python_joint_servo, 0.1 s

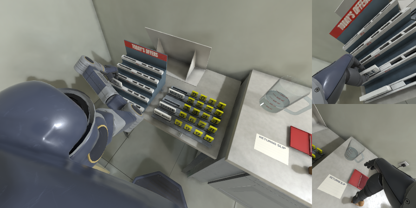R joints 60 69 -48 99 56 -97 17, 516 -338 1119, 0 0 -100, 100 0 0, 96, tips 15 -12 123, 21 106 124, 4 106 125, -13 107 122, -28 104 102. L joints 23 39 51 79 6 -86 -67, 443 551 887, 4 5 -100, -100 -8 -5, 0, tips 15 -37 125, 16 -57 126, 7 -45 63, -10 -43 56, -22 -42 51. Torso joints 621. Base. Head 32 56. Camera 94 38 1470, 48 30 -83, 53 -85 0
right.servo_j([1.040, 1.205, -0.839, 1.719, 0.976, -1.694, 0.295])
right.gripper.move(0.096)
right.move_thumb(0.015, -0.012, 0.123)
right.move_index(0.021, 0.106, 0.124)
right.move_middle(0.004, 0.106, 0.125)
right.move_ring(-0.013, 0.107, 0.122)
right.move_little(-0.028, 0.104, 0.102)
left.servo_j([0.407, 0.685, 0.883, 1.371, 0.102, -1.506, -1.177])
left.gripper.move(0.000)
left.move_thumb(0.015, -0.037, 0.125)
left.move_index(0.016, -0.057, 0.126)
left.move_middle(0.007, -0.045, 0.063)
left.move_ring(-0.010, -0.043, 0.056)
left.move_little(-0.022, -0.042, 0.051)
torso.move(0.621)
base.move(0.000, 0.000, 0.000)
head.move(0.561, 0.970)

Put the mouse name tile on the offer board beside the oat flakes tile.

left.servo_j([0.435, 0.700, 0.888, 1.323, 0.109, -1.513, -1.182])
left.move_thumb(0.016, -0.049, 0.120)
left.move_index(0.018, -0.046, 0.121)
left.move_ring(-0.010, -0.044, 0.055)
left.move_little(-0.021, -0.042, 0.051)
base.move(0.000, 0.000, -0.001)
head.move(0.559, 0.970)
